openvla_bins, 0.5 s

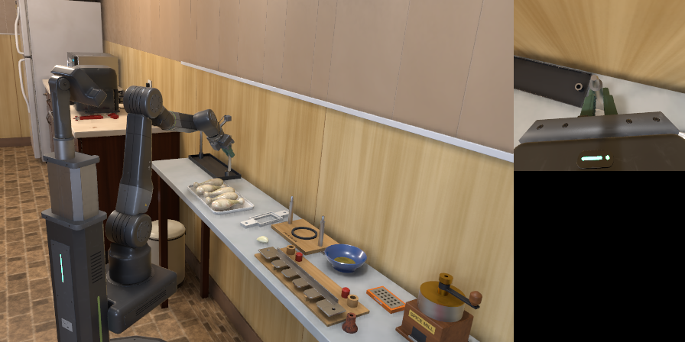R -118 -75 1962, 40 59 70, 74 25 -63, 13. Base. Camera 691, 6 -95 -31

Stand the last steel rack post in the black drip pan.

117 120 153 128 123 127 1 128 128 128
